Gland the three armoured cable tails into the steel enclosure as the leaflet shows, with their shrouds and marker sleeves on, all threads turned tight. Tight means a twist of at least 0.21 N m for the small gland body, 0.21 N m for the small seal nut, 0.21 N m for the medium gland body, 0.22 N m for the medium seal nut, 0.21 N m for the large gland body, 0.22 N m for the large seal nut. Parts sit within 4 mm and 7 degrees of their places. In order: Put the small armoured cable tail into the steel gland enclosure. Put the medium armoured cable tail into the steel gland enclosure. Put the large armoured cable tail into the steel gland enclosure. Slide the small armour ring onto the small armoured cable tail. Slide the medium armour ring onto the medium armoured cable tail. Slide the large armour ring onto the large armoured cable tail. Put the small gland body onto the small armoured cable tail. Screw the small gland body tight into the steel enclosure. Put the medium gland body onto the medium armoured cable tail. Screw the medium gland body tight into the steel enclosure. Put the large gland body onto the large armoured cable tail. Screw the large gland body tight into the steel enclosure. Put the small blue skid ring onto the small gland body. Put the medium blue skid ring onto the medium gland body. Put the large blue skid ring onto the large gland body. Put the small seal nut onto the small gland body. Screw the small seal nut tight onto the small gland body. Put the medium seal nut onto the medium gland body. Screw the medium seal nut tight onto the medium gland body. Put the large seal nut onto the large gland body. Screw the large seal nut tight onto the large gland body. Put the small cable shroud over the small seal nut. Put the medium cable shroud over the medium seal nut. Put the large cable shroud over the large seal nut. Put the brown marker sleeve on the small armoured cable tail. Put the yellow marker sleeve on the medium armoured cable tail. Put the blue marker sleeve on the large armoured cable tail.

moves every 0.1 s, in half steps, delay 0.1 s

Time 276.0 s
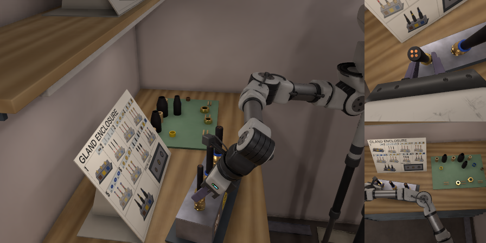C530 R509647408449582526546500589032e561603479

R502496500513492526500
R500496500513492528500
R502498498513492528500
R502500500513492528500
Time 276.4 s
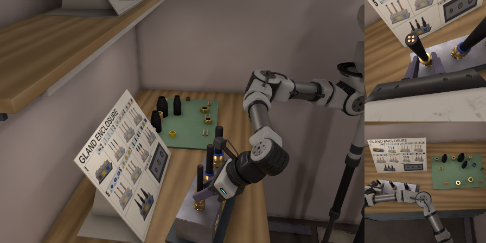C530 R509646408434569529541501591032e562601479

R502500500514494530500
R502498500512494530500
R502498500511492528500
R504500499511492524500
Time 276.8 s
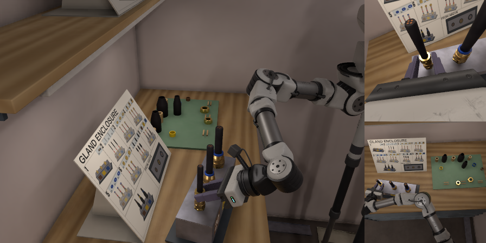C530 R509646408419550531536501593032e562600477

R507502503505496515500
R505500507501500506500
R490502512
R474502515
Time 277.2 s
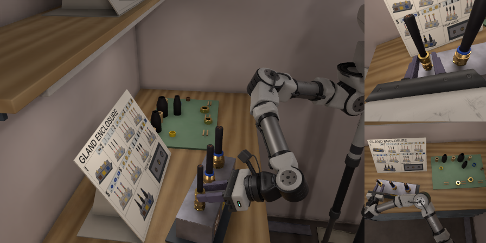C530 R510646408412538530533501594033e563600477

R465504519
R461506519
R461506519
R464506517
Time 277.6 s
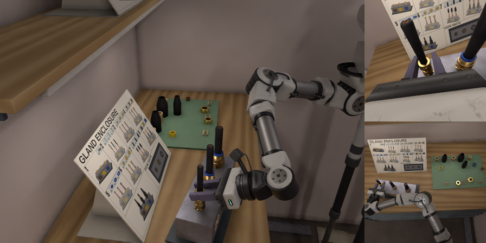C530 R505647410412538530533501595033e562600479

R472506505
R486502492
R507498484
R525496483
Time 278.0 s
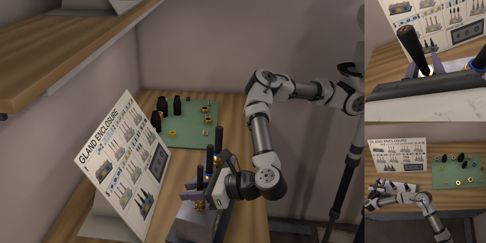C530 R499648411413538531534501594033e562602478

R536494483
R539494481
R539494479
R536494483
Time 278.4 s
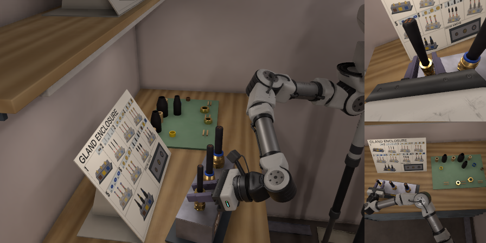C530 R505647409413538531533501594033e562601477

R528496495
R516498507
R492502514
R473504517
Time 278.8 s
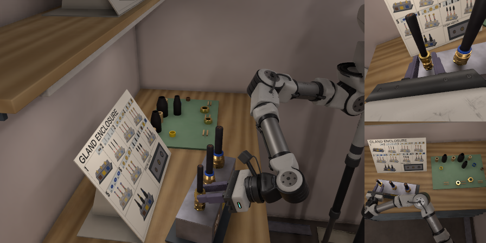C530 R511646408413538530533501594033e563600476

R463506519
R462506517
R461508519
R462506517
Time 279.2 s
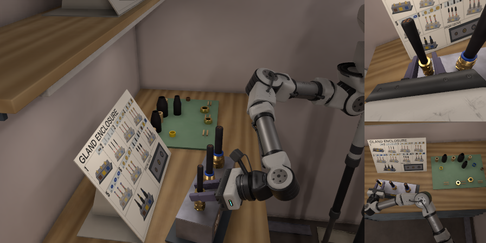C530 R505647410412538530533501594033e562601479

R474504503
R486502492
R507500484
R523496483
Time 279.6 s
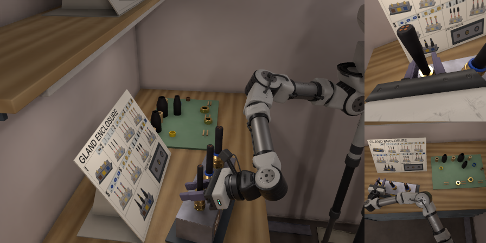C530 R499648411413538531534501594033e562602479

R535494481
R537494481
R539494479
R537494481
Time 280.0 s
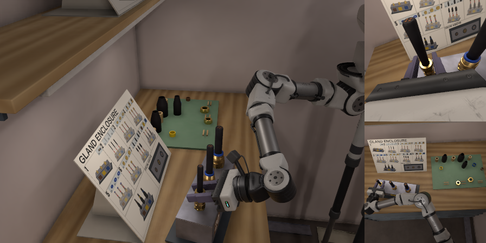C530 R505647409413538531534501594034e562601477

R528496497
R516500507
R493502516
R473504517
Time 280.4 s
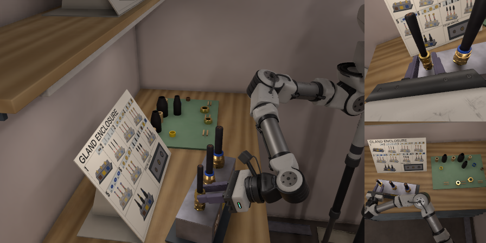C530 R511646408413538530533501594033e563601477

R463504519
R462506517
R463506519
R463506519
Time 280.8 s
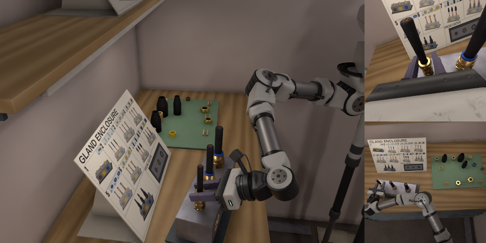C530 R505647410412538530533501595033e562601479

R472504505
R486502490
R507500482
R525498483
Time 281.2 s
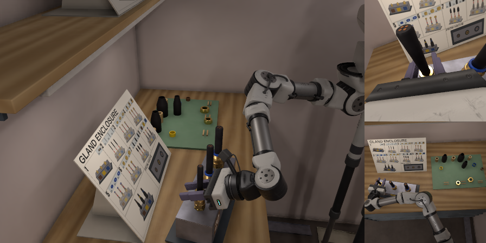C530 R499648411413538531534501594033e561602479

R537496481
R539494479
R537494481
R538494483
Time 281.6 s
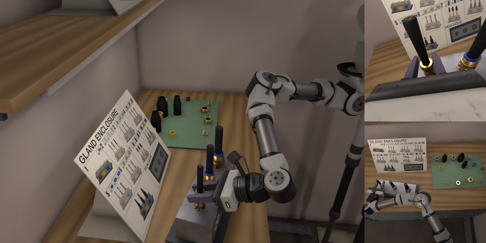C530 R505647409413538531534501594034e562602477

R529496493
R514500510
R491502518
R474502515
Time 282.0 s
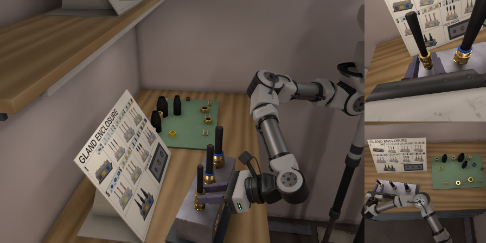C530 R511647408413538530533501594032e562601477

R464504517
R461506519
R461506521
R464506515
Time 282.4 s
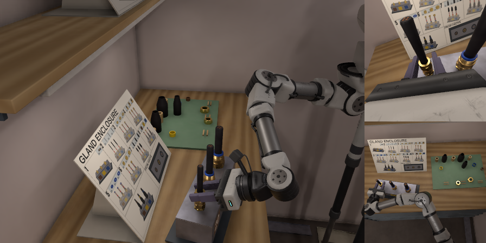C530 R504647410413538530533501594033e562602479

R472504505
R486502492
R507500484e505498483
R523498483e506492487
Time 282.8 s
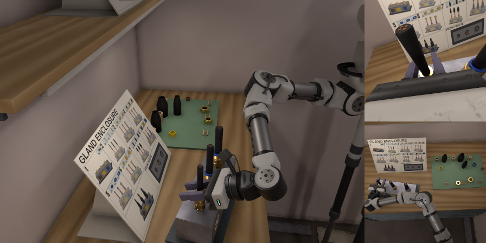C530 R499648411413538531534501594033e561603479

R522498486
hold
hold
hold
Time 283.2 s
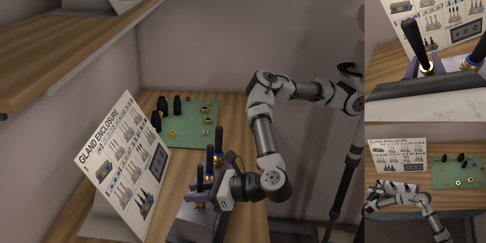C530 R502648410413538531534501594034e562602478

R518498489
R533496482
R539494479
R537494481
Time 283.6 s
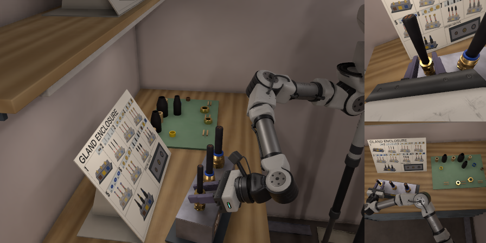C530 R506647408413538531534500594033e562602477

R526496495
R516498507
R492500514
R475504517
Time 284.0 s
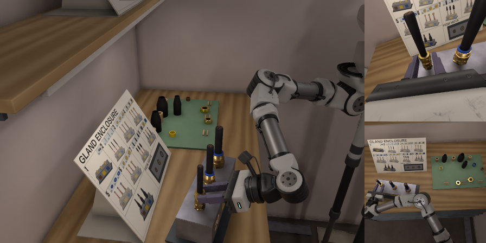C530 R511647408413538530533501594033e563601476

R465506519
R462506517
R463506519
R463506519
